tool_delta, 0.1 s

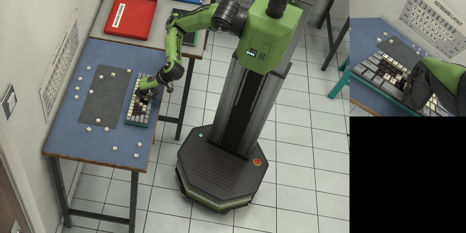R 21 1480 1237, -2 100 0, -99 -2 12, 5, tips 17 32 107, 19 59 108, 7 45 63, -10 43 56. Base. Camera 1517, 8 79 61, 99 -10 0

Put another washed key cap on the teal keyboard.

R499498503501500501495t500504498i501496498m500500500r500500500 B500500500
